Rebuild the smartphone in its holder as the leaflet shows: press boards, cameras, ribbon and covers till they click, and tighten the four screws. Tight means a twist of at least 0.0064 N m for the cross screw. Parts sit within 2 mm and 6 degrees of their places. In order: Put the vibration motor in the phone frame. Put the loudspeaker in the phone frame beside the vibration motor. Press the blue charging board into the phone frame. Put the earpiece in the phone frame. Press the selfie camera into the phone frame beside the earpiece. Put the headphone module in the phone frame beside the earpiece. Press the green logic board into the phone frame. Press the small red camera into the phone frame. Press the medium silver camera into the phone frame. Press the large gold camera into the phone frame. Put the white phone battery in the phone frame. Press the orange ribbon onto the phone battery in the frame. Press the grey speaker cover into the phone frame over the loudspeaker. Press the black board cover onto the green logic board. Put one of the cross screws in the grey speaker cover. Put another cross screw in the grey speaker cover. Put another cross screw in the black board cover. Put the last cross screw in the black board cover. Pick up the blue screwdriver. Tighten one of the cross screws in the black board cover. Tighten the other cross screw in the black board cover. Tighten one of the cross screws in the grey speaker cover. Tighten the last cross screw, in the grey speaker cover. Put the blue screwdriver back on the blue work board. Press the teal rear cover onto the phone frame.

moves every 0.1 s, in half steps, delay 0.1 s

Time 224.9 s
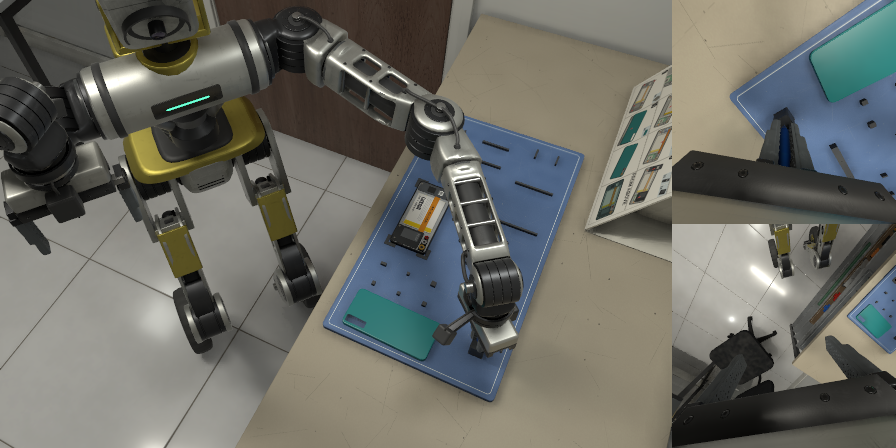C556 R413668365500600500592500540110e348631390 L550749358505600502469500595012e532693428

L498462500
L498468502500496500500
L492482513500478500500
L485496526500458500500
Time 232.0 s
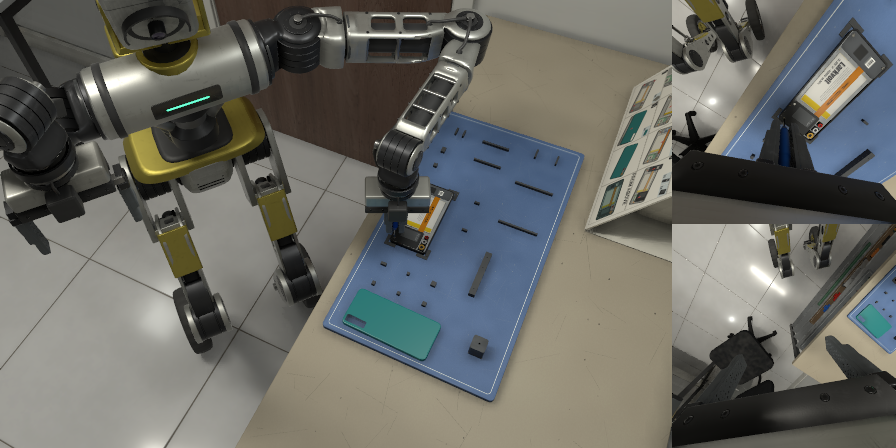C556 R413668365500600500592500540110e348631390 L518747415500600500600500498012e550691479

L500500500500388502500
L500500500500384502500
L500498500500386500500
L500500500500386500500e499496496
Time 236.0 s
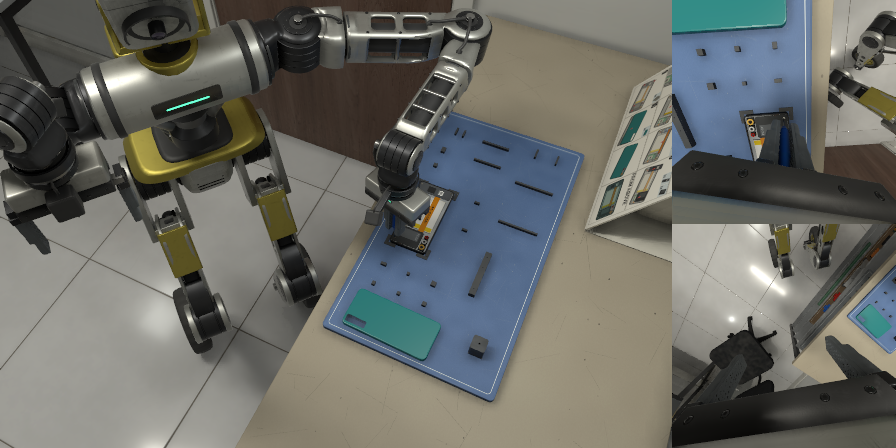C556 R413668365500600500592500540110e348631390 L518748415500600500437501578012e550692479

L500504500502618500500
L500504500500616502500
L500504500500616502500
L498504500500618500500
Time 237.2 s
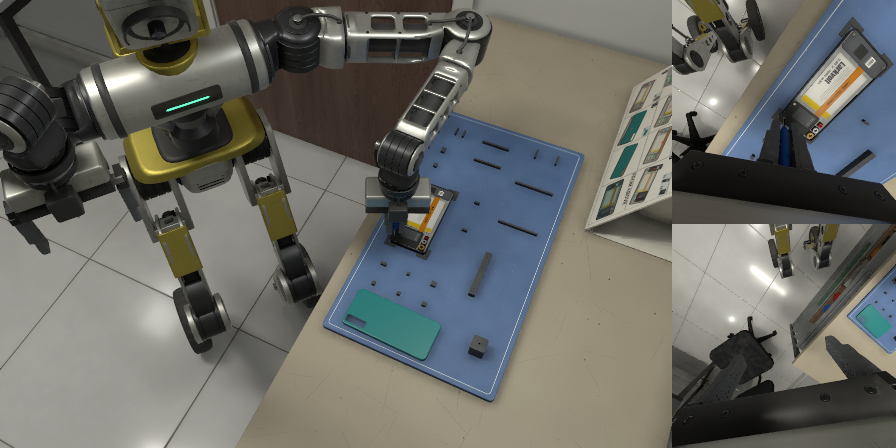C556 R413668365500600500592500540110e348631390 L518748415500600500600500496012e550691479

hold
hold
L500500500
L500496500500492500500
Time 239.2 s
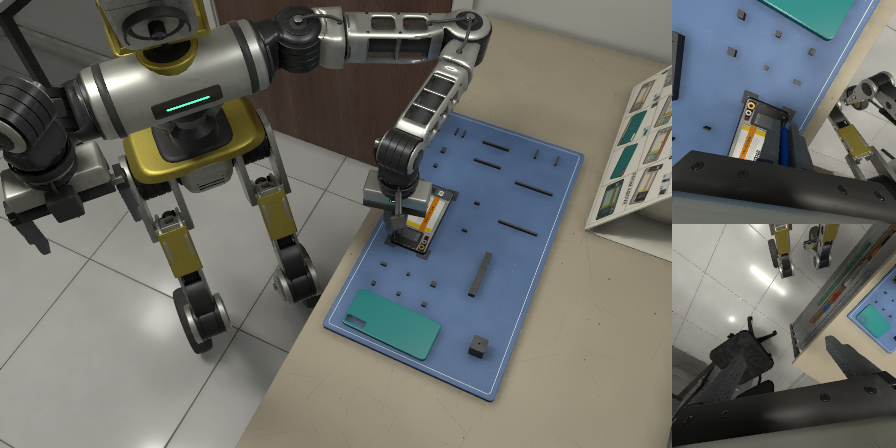C556 R413668365500600500592500540110e348631390 L518747415500600500401500517012e550692479

L498500500500386500500
L498500500500386500500e500496498
L500500500500386500500
L500500500500384500500
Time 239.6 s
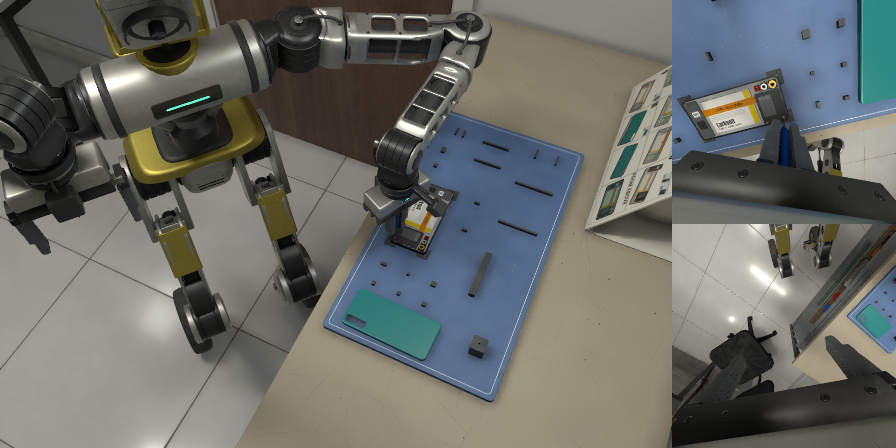C556 R413668365500600500592500540110e348631390 L517747415500600500424500434012e550692479

L500502500500384500500
L500500498500386500500
L500500500500386500500
L500500500500392500500
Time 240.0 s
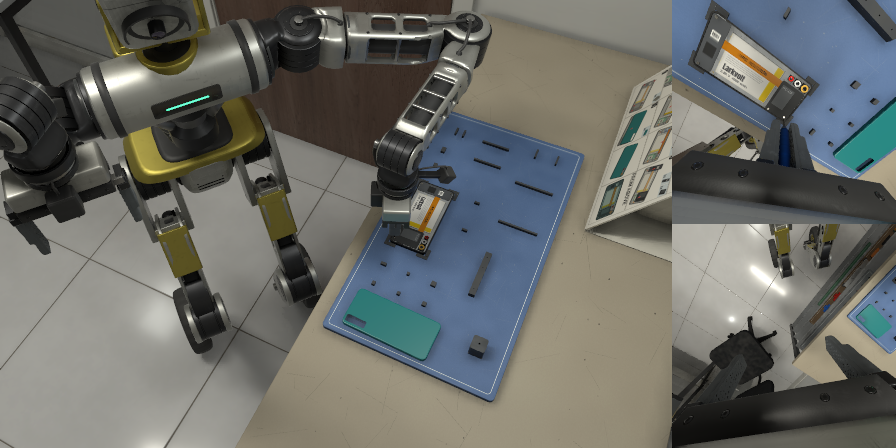C556 R413668365500600500592500540110e348630390 L517747415500600500503500400012e550693479

L500504500500434500500e502496502
L500510500500486500500
L500506500500546500500
L500506500500594500500
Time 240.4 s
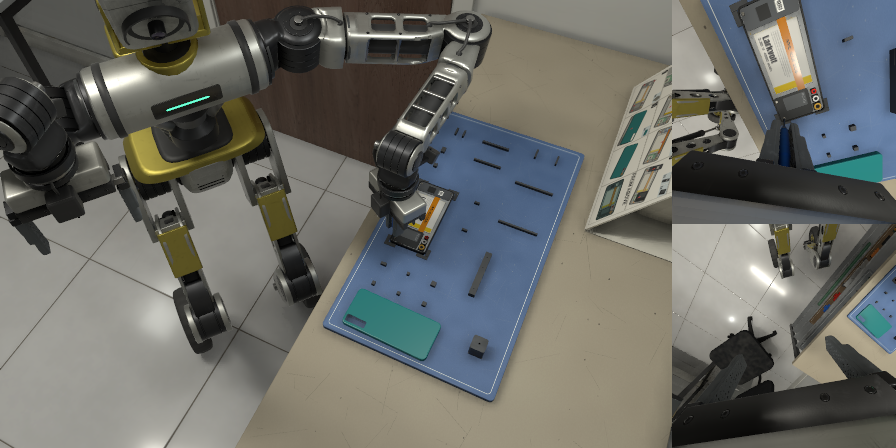C556 R413668365500600500592500540110e348631390 L517748415500600500550500413012e550693479

L500506502500612500500
L500506502500616500500
L500506500502618500500
L500506500502618500500
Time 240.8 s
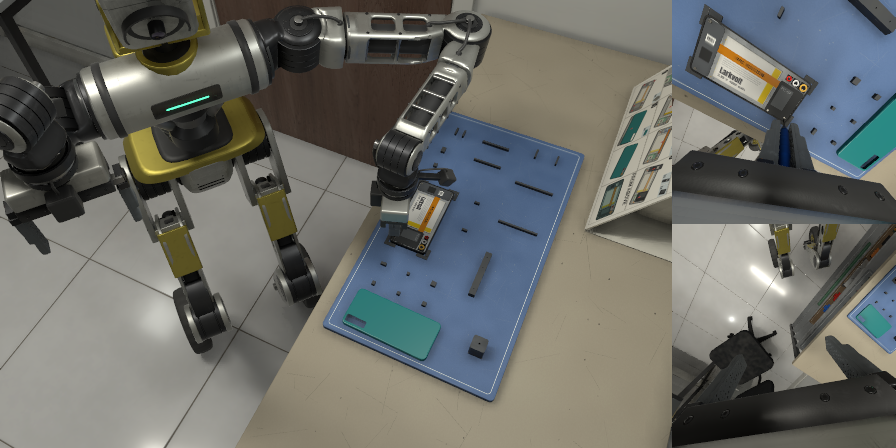C556 R413668365500600500592500540110e348631390 L517748415500600500475500403012e550693479

L500506500500618500500e500496500
L500506500500618502500
L500506500500618502500
L498506500500618500500
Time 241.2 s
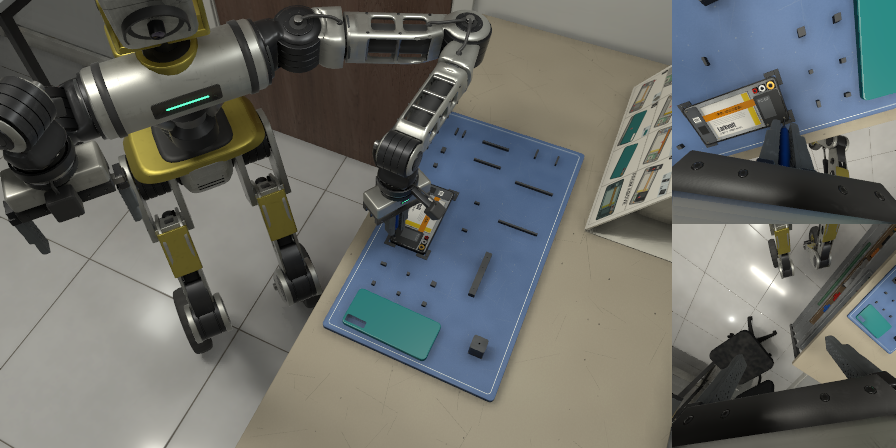C556 R413668365500600500592500540110e348631390 L518748415500600500409500458012e550692479

L498506500500618500500
L500506500500618502500e500496502
L500506500500618502500
L500506500500616500500
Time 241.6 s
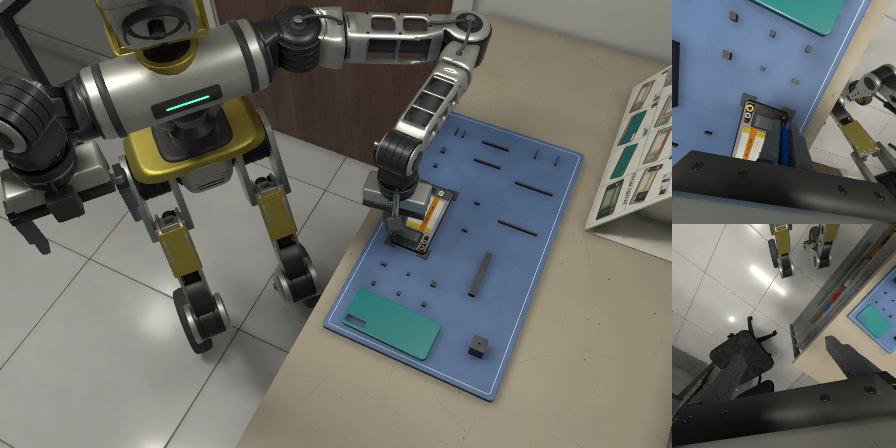C556 R413668365500600500592500540110e348630390 L518748415500600500410500544012e550692479

L498504500500616500500
L498504500500618500500
L500506500502618502500
L500504500502618502500e500494498
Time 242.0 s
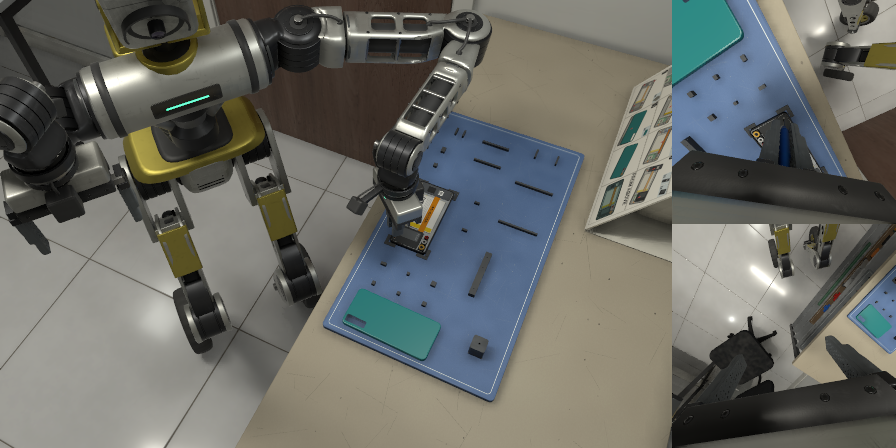C556 R413668365500600500592500540110e348630390 L518748415501600500476501597012e550692479

L500504500500618500500
L498504500500618500500
L498504500500616500500
L498504500500616500500
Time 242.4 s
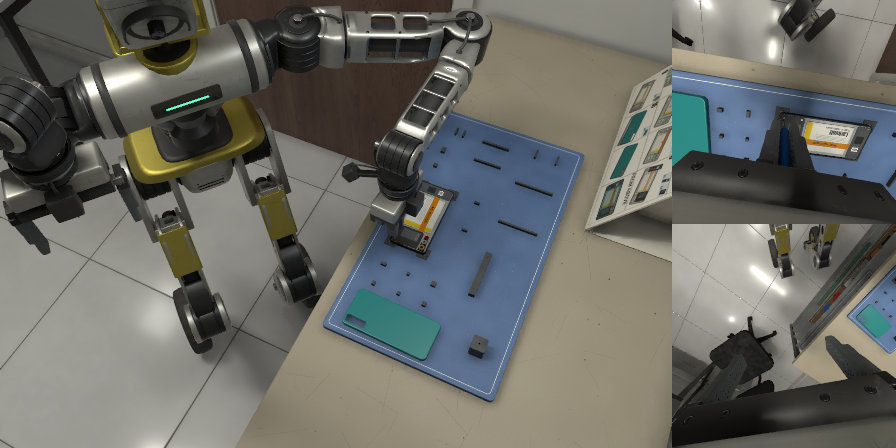C556 R413668365500600500592500540110e348631390 L518748415500600500561500580012e550691479

L500504500500618500500
L500504500500610502500
L498504500500568502500
L498504500500524500500
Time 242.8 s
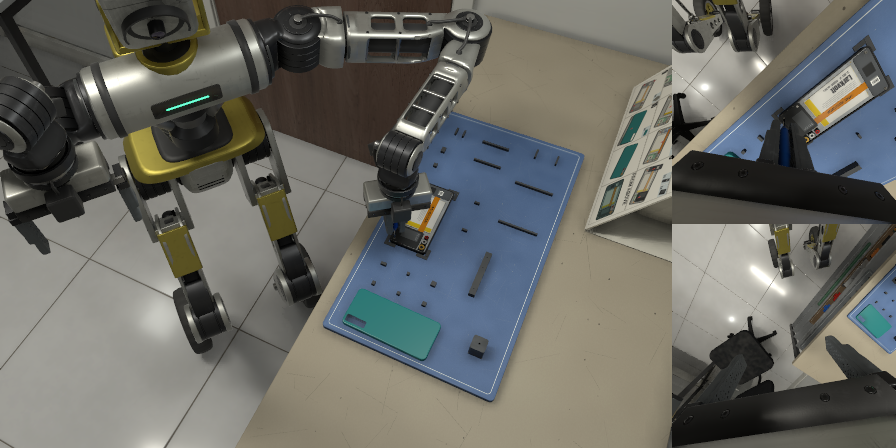C556 R413668365500600500592500540110e348631390 L518748415500600500600500506012e550692479

L498504500500506500500
hold
hold
L500500500
L500494500500492500500
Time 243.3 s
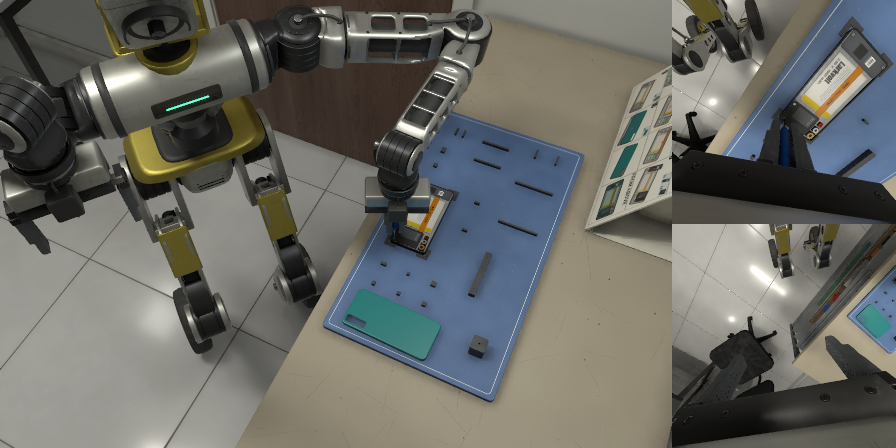C556 R413668365500600500592500540110e348631390 L518748415500600500600500496012e550692479

L500494500500452500500e500492498
L498498498500408502500
L500500498500388502500
L500500500500386500500
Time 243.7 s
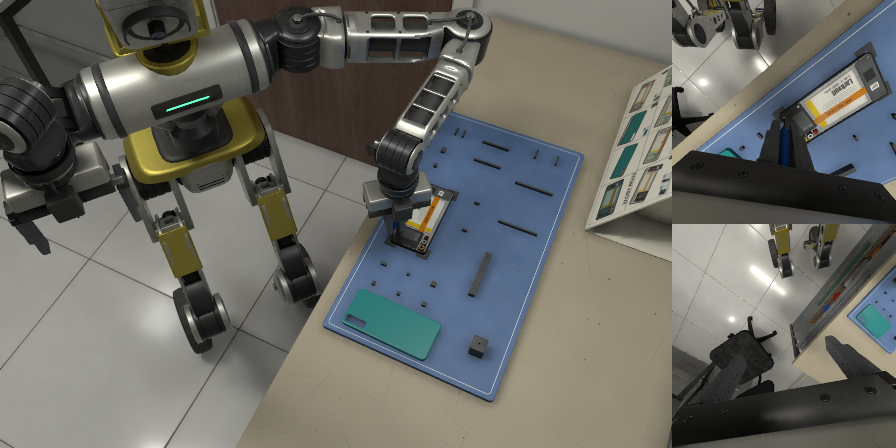C556 R413668365500600500592500540110e348631390 L517747415500600500595500532012e550691479

L500500500500386500500
L500500502500386500500
L502500502500384500500
L500500500500384500500e502494502
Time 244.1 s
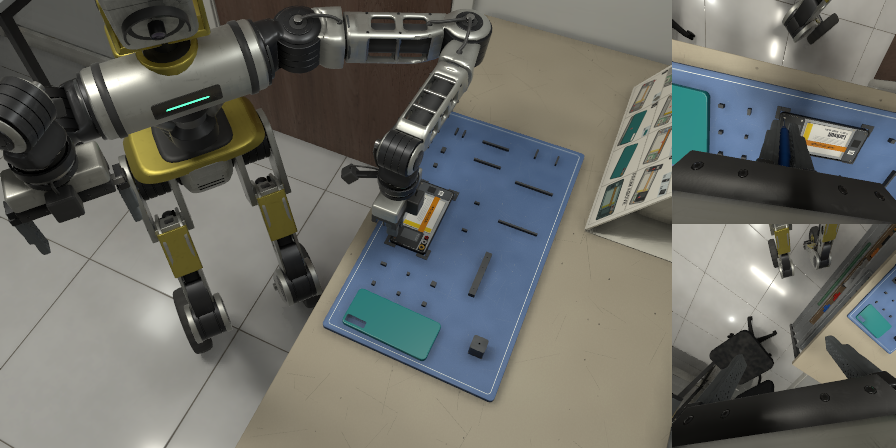C556 R413668365500600500592500540110e348631390 L517747415500600500536500593012e550692479

L500500500500386500500
L500498500500386500500
L500500500500384500500
L500500500500384500500
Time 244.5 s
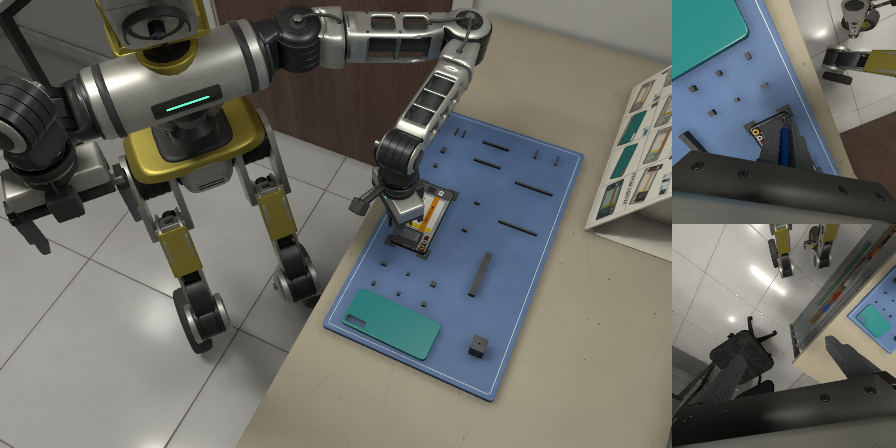C556 R413668365500600500592500540110e348631390 L518747415500600500450500587012e550691479

L500500500500386500500
L500500500500386500500
L500500500500386500500e502496502
L498500500500386500500
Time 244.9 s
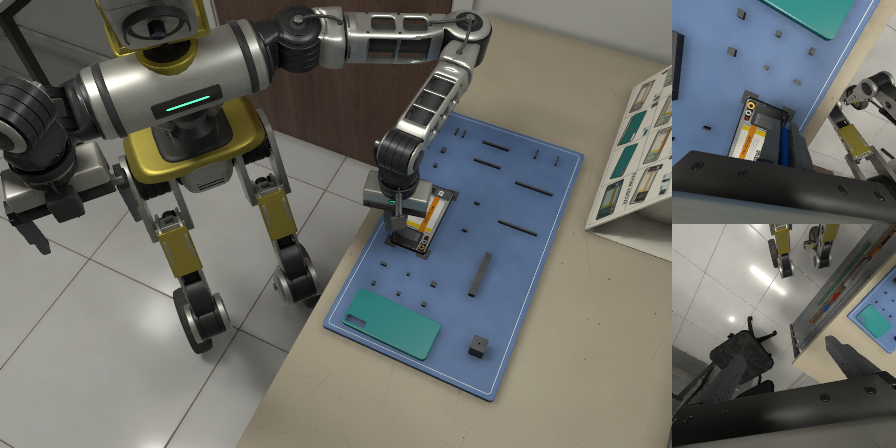C556 R413668365500600500592500540110e348631390 L518747415500600500401500517012e550692479

L498500500500384500500
L500500500500384500500
L500500500500386500500
L500500500500386500500
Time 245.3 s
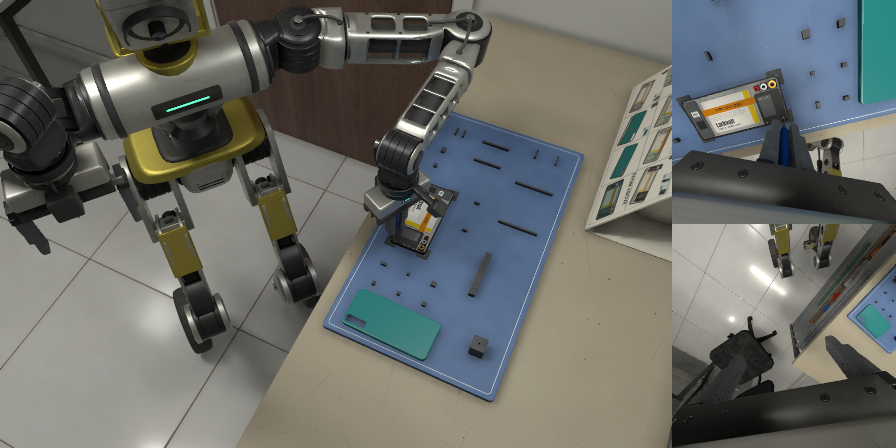C556 R413668365500600500592500540110e348631390 L517747415500600500425500434012e550692479

L500500500500384500500e500498500
L500500500500384500500
L500500500500386500500
L500500500500394500500
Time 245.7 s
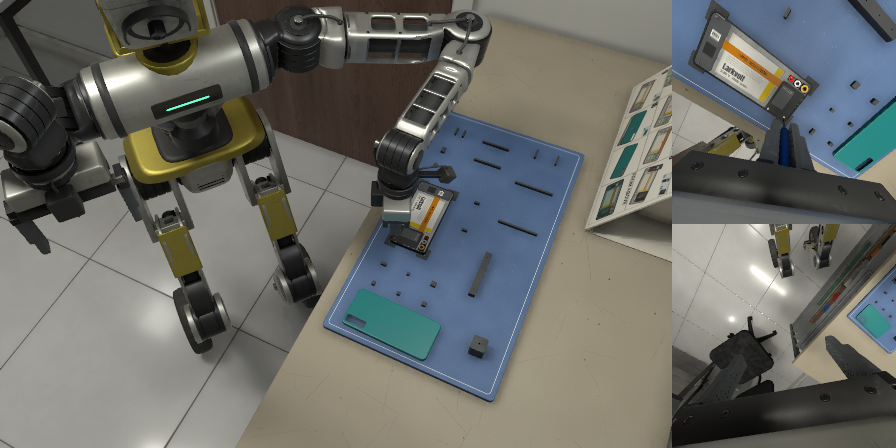C556 R413668365500600500592500540110e348630390 L517747415500600500503500400012e550692479

L500506500500434500500
L498512502502486500500
L500510500500546500500
L500508500500592500500e502494502
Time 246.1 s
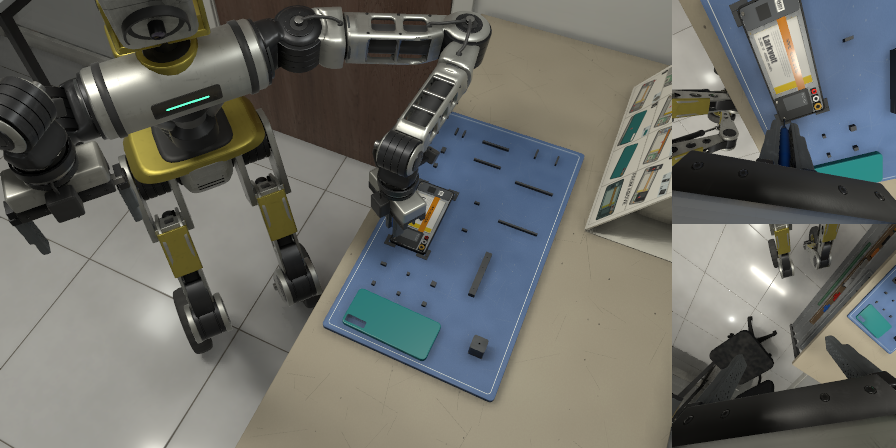C556 R413668365500600500592500540110e348631390 L517748415500600500550500413012e550693479

L500508500500612500500
L500508500502618500500
L500508500500618500500
L500508500500618500500
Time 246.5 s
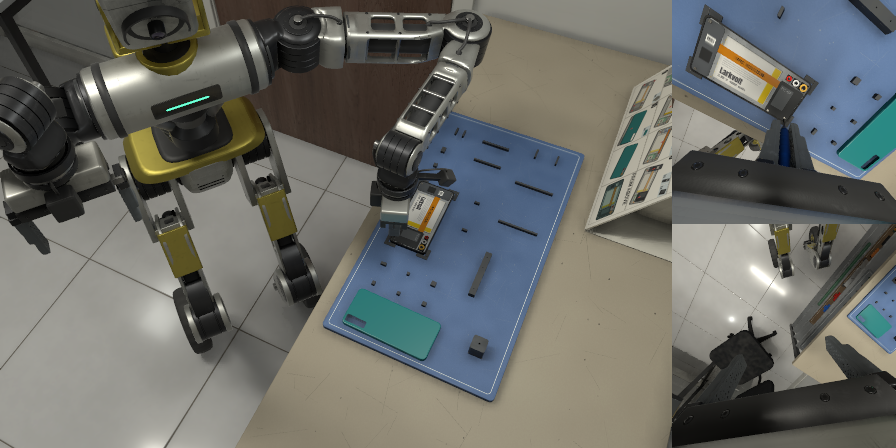C556 R413668365500600500592500540110e348631390 L517748415500600500475500403012e550692479

L500508500500618500500
L500508500500618502500
L498508500500618502500e501494504
L498508500500618500500
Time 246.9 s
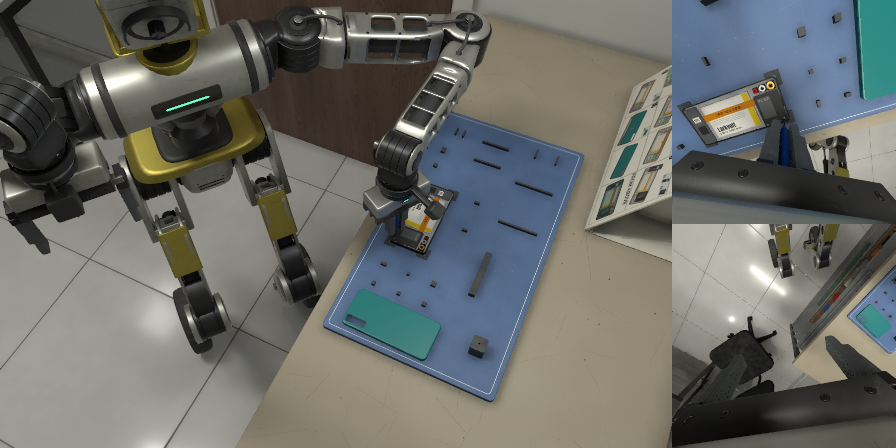C556 R413668365500600500592500540110e348631390 L518748415500600500409500458012e550692479

L498508500500618500500
L498508500502616502500
L498508500502616502500
L498508500500618502500
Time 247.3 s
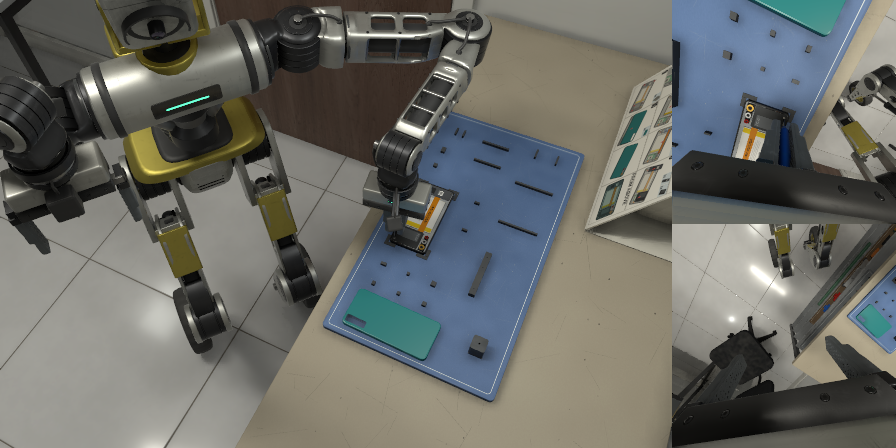C556 R413668365500600500592500540110e348631390 L518748415501600500410501543012e550692479

L498508500500618502500
L498506500500618502500
L498508500500618500500e502494502
L500508502502618500500
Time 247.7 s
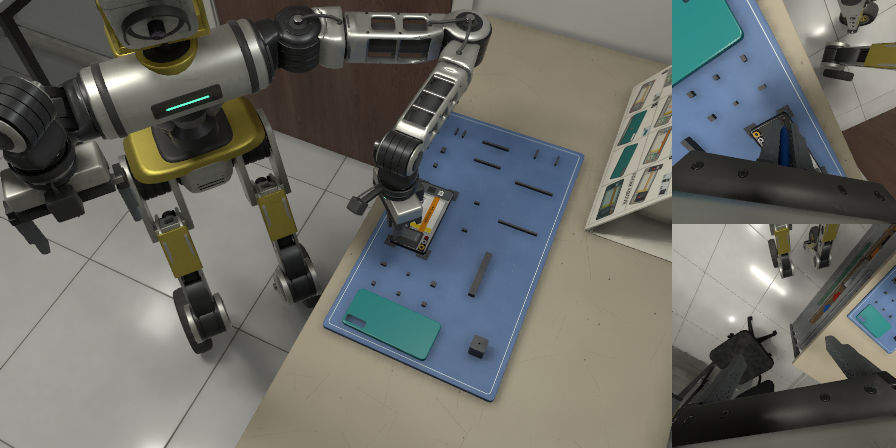C556 R413668365500600500592500540110e348631390 L517748415500600500477500597012e550692479

L502506502502618500500
L500506502502616500500
L500508500500616500500
L500508500500616500500
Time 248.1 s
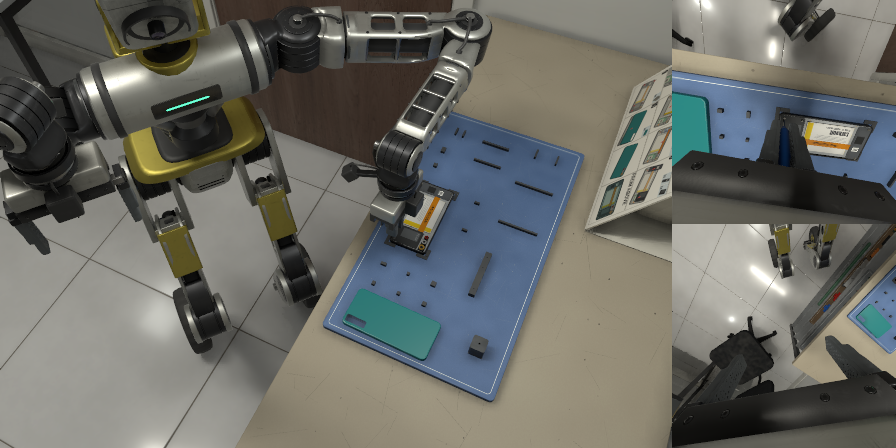C556 R413668365500600500592500540110e348631390 L517748415500600500561500579012e550691479

L500506500502616500500
L500508500502608500500e502496500
L500508502500566500500
L502506502500524500500
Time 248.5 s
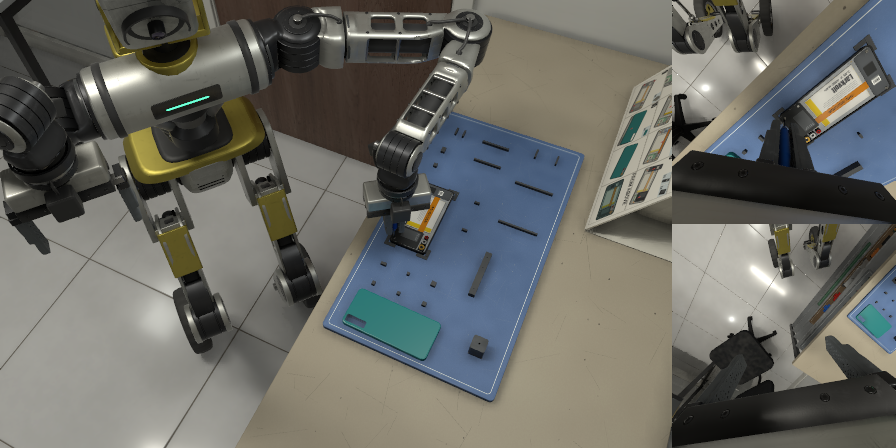C556 R413668365500600500592500540110e348631390 L517748415500600500600500506012e550691479

hold
hold
L502500500
L502494500
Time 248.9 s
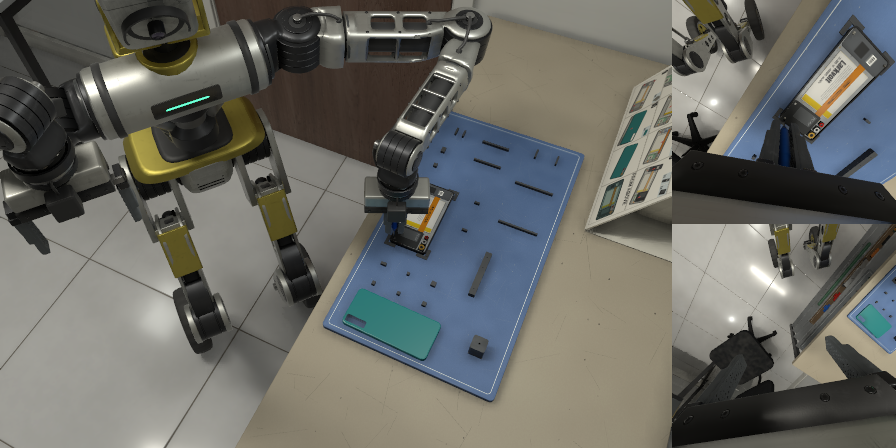C556 R413668365500600500592500540110e348631390 L517748415500600500600500495012e550691479

L500490500
L500488500
L500492498
L500494498500494500500
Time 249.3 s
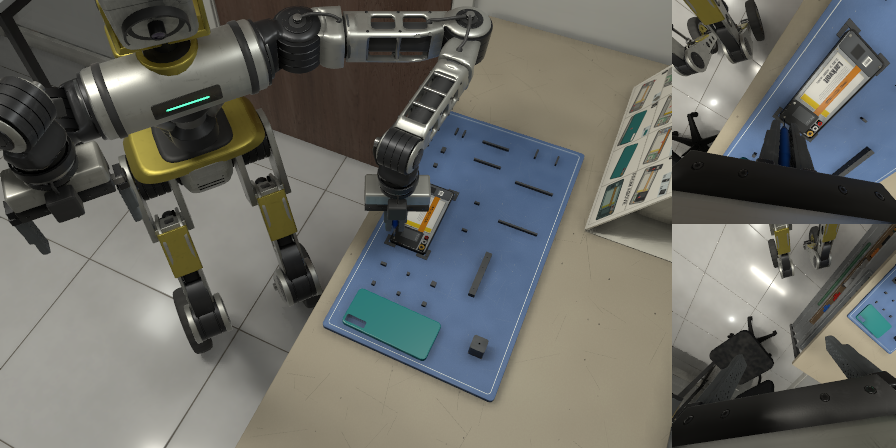C556 R413668365500600500592500540110e348631390 L517746415500600500600500495012e550690479

L500496500500476500500
L502500502500456500500
L501502504500432500500
L501500504500414500500
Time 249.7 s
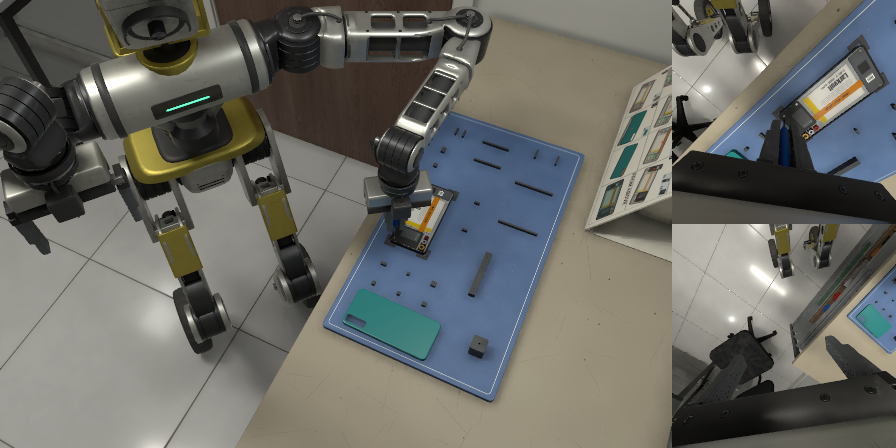C556 R413668365500600500592500540110e348631390 L518746415500600500598500520012e550690479

L503500505500406500500
L503500505500406500500
L501500504500406500500
L501500504500404500500e501494506
